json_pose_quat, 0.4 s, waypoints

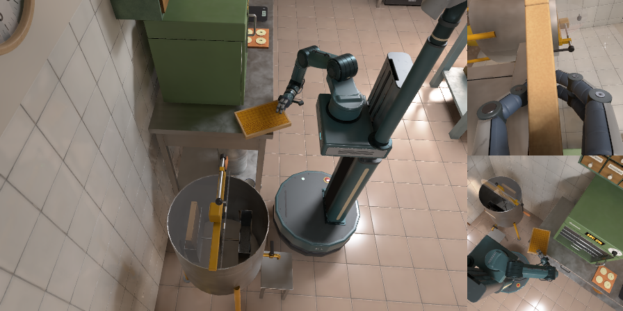R 300 -174 880, 39 92 -4, 10 0 100, 16, tips 0 -16 122, 10 14 122, -10 15 122. Camera 443 975 2132, 5 -57 -82, -100 -7 -1
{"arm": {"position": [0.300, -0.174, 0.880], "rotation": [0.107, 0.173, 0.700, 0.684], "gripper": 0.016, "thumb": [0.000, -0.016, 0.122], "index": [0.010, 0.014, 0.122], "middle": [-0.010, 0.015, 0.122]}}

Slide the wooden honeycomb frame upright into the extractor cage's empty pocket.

{"arm": {"position": [0.309, -0.171, 0.937], "rotation": [0.028, 0.252, 0.742, 0.621], "gripper": 0.001, "thumb": [0.000, 0.012, 0.106], "index": [0.010, -0.008, 0.112], "middle": [-0.010, -0.006, 0.113]}}
